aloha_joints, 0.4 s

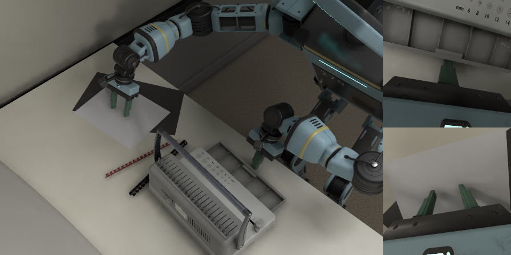R joints 106 60 -73 57 -94 68 -12, 634 -568 762, 32 5 -95, 12 -99 -1, 54. L joints 112 5 -91 100 -123 90 91, 483 -63 761, 35 -2 -94, -8 -100 0, 0. Torso joints 298. Camera 1242 394 1988, -46 -45 -77, -70 71 0
[1.958, 0.085, -1.593, 1.743, -2.138, 1.574, 1.580, 0.00, 1.856, 1.054, -1.282, 1.003, -1.636, 1.189, -0.203, 0.49, 0.298]

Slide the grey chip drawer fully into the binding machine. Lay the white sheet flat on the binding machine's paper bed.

[1.969, 0.055, -1.576, 1.522, -2.142, 1.479, 1.412, 0.00, 1.835, 1.044, -1.282, 0.986, -1.633, 1.166, -0.212, 0.49, 0.298]
